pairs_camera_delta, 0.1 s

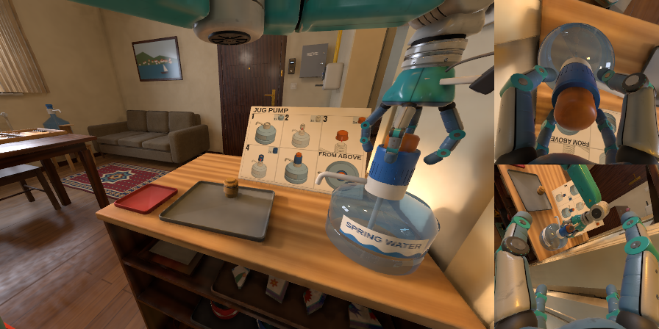R 260 -188 -143, -13 14 98, 97 -16 15, 126, tips 0 -73 123, 72 0 123, 0 72 123, -72 0 123. L 264 -24 290, 0 93 38, -77 24 -59, 70, tips 0 42 123, 41 0 123, 0 -41 123, -41 0 123. Head 35 22. Camera 295, 0 -93 -37

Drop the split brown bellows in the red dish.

R: position x=+0 y=+0 z=+0 | L: position x=+0 y=-33 z=-13 grip=+5 thumb thumb_x=+0 thumb_y=+1 thumb_z=+0 index index_x=+2 index_y=+0 index_z=+0 middle middle_x=+0 middle_y=-3 middle_z=+0 ring ring_x=-3 ring_y=+0 ring_z=+0
